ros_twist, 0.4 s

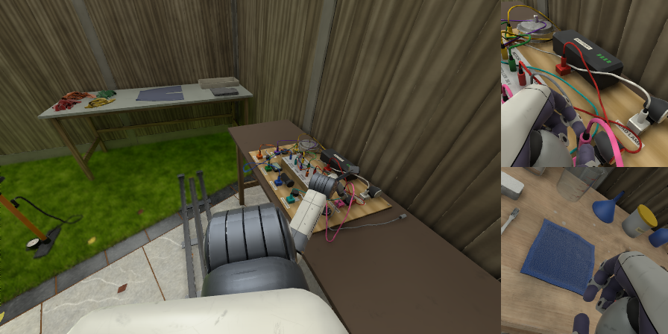R 392 -471 1064, 0 0 -100, 100 0 0, 6, tips 18 32 106, 18 62 108, 7 44 74, -10 40 66, -22 39 59. L 484 620 889, 68 -5 -73, -10 -99 -2, 2, tips 18 -35 107, 18 -58 109, 6 -45 63, -10 -43 56, -22 -41 51. Base. Head 85 36. Camera 58 87 1431, 7 80 -59, 100 -9 0

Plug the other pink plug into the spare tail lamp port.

right_twist: {linear: {x: 0.000, y: 0.000, z: 0.000}, angular: {x: 0.00, y: 0.00, z: 0.00}}
right_gripper: {position: 0.007}
right_thumb: {thumb_x: 0.000, thumb_y: 0.000, thumb_z: 0.000}
right_index: {index_x: 0.000, index_y: 0.000, index_z: 0.000}
right_middle: {middle_x: 0.000, middle_y: 0.000, middle_z: 0.000}
right_ring: {ring_x: 0.000, ring_y: 0.000, ring_z: 0.000}
right_little: {little_x: 0.000, little_y: 0.000, little_z: 0.000}
left_twist: {linear: {x: 0.006, y: 0.002, z: -0.071}, angular: {x: 0.00, y: 0.00, z: 0.00}}
left_gripper: {position: 0.000}
left_thumb: {thumb_x: 0.000, thumb_y: 0.000, thumb_z: 0.000}
left_index: {index_x: 0.000, index_y: 0.000, index_z: 0.000}
left_middle: {middle_x: 0.000, middle_y: 0.000, middle_z: 0.000}
left_ring: {ring_x: 0.000, ring_y: 0.000, ring_z: 0.000}
left_little: {little_x: 0.000, little_y: 0.000, little_z: 0.000}
cmd_vel: {linear: {x: 0.000, y: 0.000}, angular: {z: 0.000}}
head: {pan: 0.00, tilt: 0.00}
